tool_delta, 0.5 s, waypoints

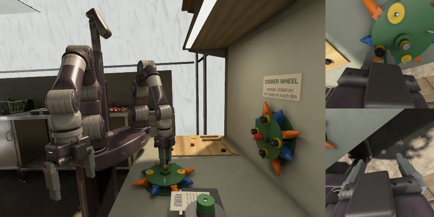R -255 256 408, 0 100 -1, -43 0 -91, 94. L -2 343 693, 0 100 1, -62 1 -79, 32. Base. Camera 403, -1 15 99, 100 4 0

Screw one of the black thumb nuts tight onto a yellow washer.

R500500500 L499500500499500365500 B500500500
